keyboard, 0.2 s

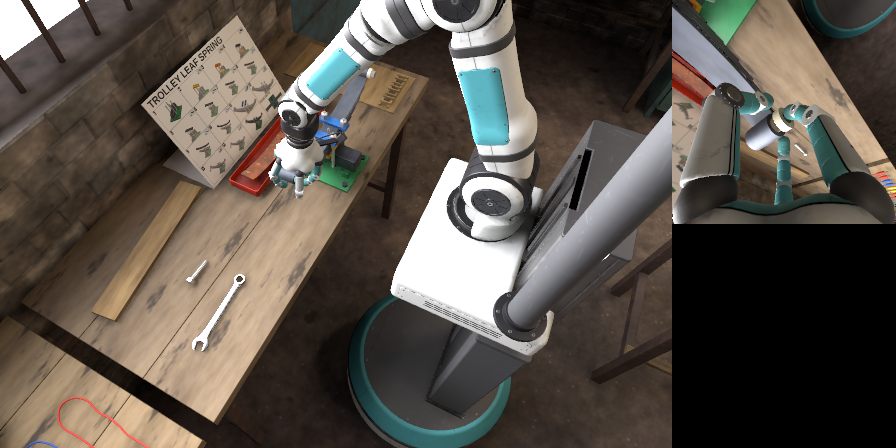R -92 880 682, -8 100 4, -56 -1 -83, 58, tips 0 -33 145, 12 -4 148, 23 31 147, -23 31 147, -89 -29 145. Base. Camera 1923, 0 85 53, 100 0 0

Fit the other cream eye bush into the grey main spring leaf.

> a3 f1 w1
